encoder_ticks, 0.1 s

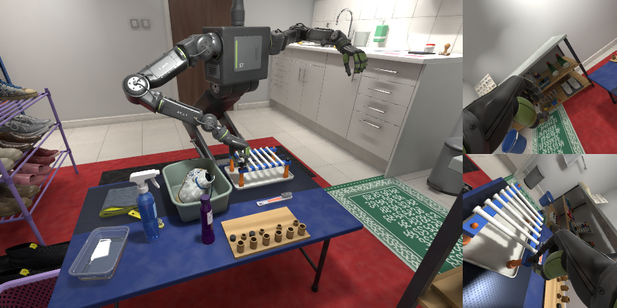R joints 2 69 -50 122 31 -22 -8, 317 -214 127, 28 -1 -96, 43 90 12, 7, tips 15 31 124, 15 60 126, 7 44 68, -10 41 60, -21 41 54. L joints 73 113 -74 121 119 -29 -28, 394 411 446, 36 -14 -92, -85 35 -39, 30, tips 15 -24 124, 21 -69 126, 4 -70 125, -13 -71 121, -27 -72 110. Torso joints 253. Base. Camera 980 -777 631, -70 54 -47, 61 79 0
2067,2831,1480,3441,2406,1803,1962,7,15,31,124,15,60,126,7,44,68,-10,41,60,-21,41,54,2875,3329,1202,3422,3402,1720,1732,30,15,-24,124,21,-69,126,4,-70,125,-13,-71,121,-27,-72,110,253,0,0,2048

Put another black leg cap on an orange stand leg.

2066,2822,1478,3433,2399,1802,1959,0,15,36,123,16,55,124,7,44,67,-10,41,60,-21,41,54,2875,3328,1202,3422,3402,1720,1732,31,15,-24,124,21,-70,126,4,-70,126,-13,-71,121,-27,-72,110,253,0,0,2048
